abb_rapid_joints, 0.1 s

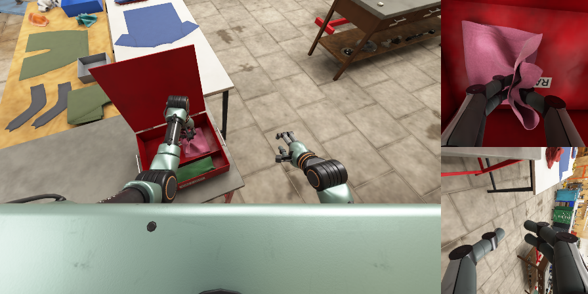R joints -32 21 138 14 -54 5, 419 -240 1071, 75 16 -64, 63 14 77, 30, tips 0 -24 145, 12 23 147, -12 23 146. L joints 23 -10 70 -11 -95 -64, 532 168 920, -3 4 -100, -38 92 5, 0, tips 0 4 142, 12 -4 145, -12 -7 145. Torso joints 896. Base. Head 0 63. Camera 116 -1 1637, 45 0 -89, 0 -100 0
T_ROB_R: MoveAbsJ [-31.7,21.2,137.9,14.5,-53.8,4.9], vmax, fine, tool0;
T_ROB_R: g_MoveTo 29.7;
T_ROB_R: Set_thumb [0.0,-23.9,145.5];
T_ROB_R: Set_index [11.5,22.6,146.9];
T_ROB_R: Set_middle [-11.5,23.2,146.3];
T_ROB_L: MoveAbsJ [23.2,-9.8,69.7,-11.0,-95.1,-64.5], vmax, fine, tool0;
T_ROB_L: g_MoveTo 0.0;
T_ROB_L: Set_thumb [0.0,3.9,142.4];
T_ROB_L: Set_index [11.5,-4.0,145.0];
T_ROB_L: Set_middle [-11.5,-7.0,145.0];
Set_torso [896.3];
Set_base [0.0,0.0,0.0];
Set_head [0.0,63.1];

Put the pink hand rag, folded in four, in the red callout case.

T_ROB_R: g_MoveTo 29.8;
T_ROB_R: Set_thumb [0.0,-24.0,145.4];
T_ROB_R: Set_index [11.5,22.7,146.8];
T_ROB_R: Set_middle [-11.5,23.3,146.2];
T_ROB_L: MoveAbsJ [23.3,-9.9,69.1,-11.0,-94.6,-64.4], vmax, fine, tool0;
T_ROB_L: Set_thumb [0.0,-13.5,132.6];
T_ROB_L: Set_index [11.5,10.6,137.2];
T_ROB_L: Set_middle [-11.5,8.6,137.4];
Set_head [-0.1,63.0];
